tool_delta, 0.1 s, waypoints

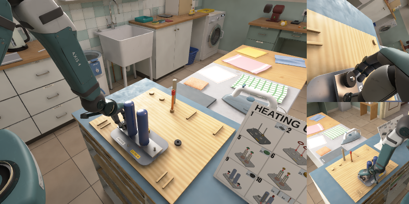R -135 533 555, 29 96 -6, 20 0 98, 35, tips 16 23 124, 25 73 126, 6 72 125. Base. Camera 592, -1 60 80, 100 2 0

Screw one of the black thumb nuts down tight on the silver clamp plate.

R496512503499500495498t500500500i499498500m500499500
